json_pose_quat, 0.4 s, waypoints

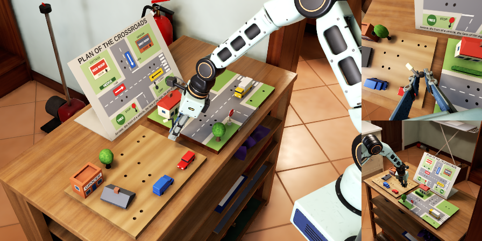R 565 237 83, 23 32 -92, 81 -59 0, 16. Camera -303 675 985, 66 -35 -66, -48 -88 -2
{"arm": {"position": [0.565, 0.237, 0.083], "rotation": [0.093, -0.873, -0.445, -0.178], "gripper": 0.016}}

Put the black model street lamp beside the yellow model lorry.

{"arm": {"position": [0.592, 0.094, 0.083], "rotation": [0.054, -0.945, -0.261, -0.188], "gripper": 0.000}}
